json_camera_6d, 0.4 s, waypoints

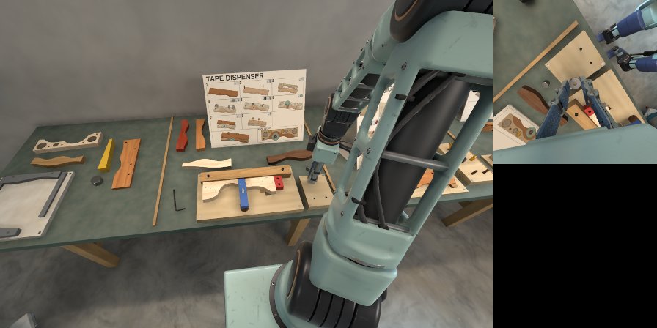R 233 38 722, 0 62 78, -28 75 -60, 27. Base. Camera 680, 0 -62 -78
{"arm": {"position": [0.233, 0.038, 0.722], "rotation": [0.959, 0.219, -0.179, -0.283, 0.752, -0.595], "gripper": 0.027}, "base": [0.000, 0.000, 0.000]}

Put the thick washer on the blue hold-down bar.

{"arm": {"position": [0.144, 0.036, 0.690], "rotation": [0.838, 0.426, -0.342, -0.546, 0.653, -0.524], "gripper": 0.013}, "base": [0.000, 0.000, 0.000]}
